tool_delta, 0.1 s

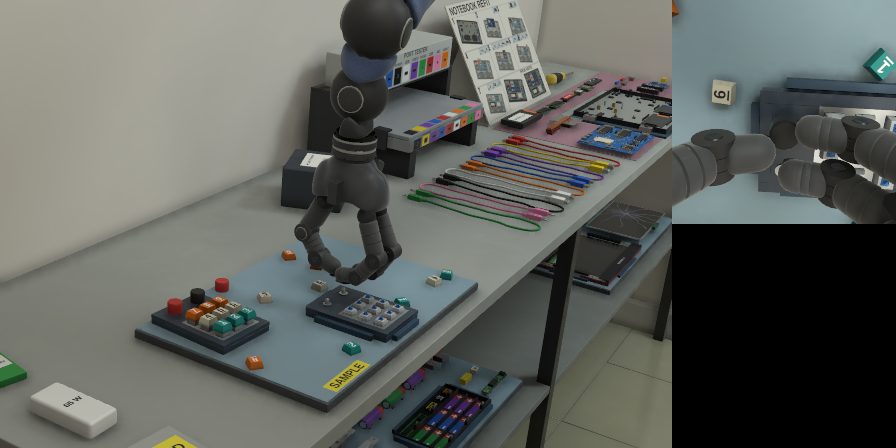R 52 593 1301, -1 100 1, 85 1 -52, 6, tips 0 -17 159, 15 16 161, -15 7 159. Base. Camera 654, 3 37 93, 100 -7 0

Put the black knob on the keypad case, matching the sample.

R499500501500500499494t500504498i500495498m500501500 B500500500
